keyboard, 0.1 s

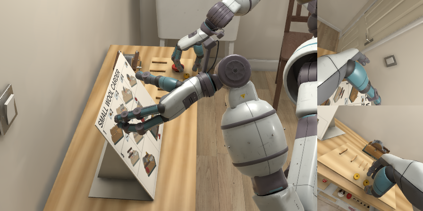R 122 861 1595, -1 100 1, -100 -1 5, 35, tips 22 30 153, 34 85 155, 9 86 154. L -64 570 899, -92 15 37, 30 -36 89, 119, tips 21 13 152, 30 -130 154, 6 -130 154. Base. Camera 923, 0 55 83, 100 0 0

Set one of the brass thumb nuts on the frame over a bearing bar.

R> f8
